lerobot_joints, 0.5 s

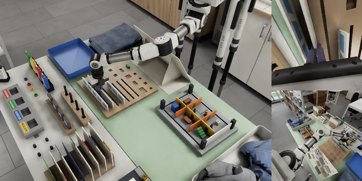R joints -7 91 107 61 -99 -75 51, 841 -252 42, 1 0 -100, -97 24 -1, 5. Torso joints 674. Base. Camera 1533 595 1138, -54 -44 -71, -64 77 0
{"j1.pos": -6.5, "j2.pos": 90.9, "j3.pos": 107.0, "j4.pos": 61.0, "j5.pos": -98.9, "j6.pos": -75.2, "j7.pos": 50.7, "grip.pos": 5, "t1.pos": 673.5, "forward.pos": 0.0, "left.pos": 0.0, "turn_left.pos": 0.0}

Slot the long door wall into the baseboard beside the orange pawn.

{"j1.pos": -14.2, "j2.pos": 97.5, "j3.pos": 103.6, "j4.pos": 71.8, "j5.pos": -101.2, "j6.pos": -79.2, "j7.pos": 48.1, "grip.pos": 0, "t1.pos": 677.0, "forward.pos": 0.0, "left.pos": 0.1, "turn_left.pos": 0.0}
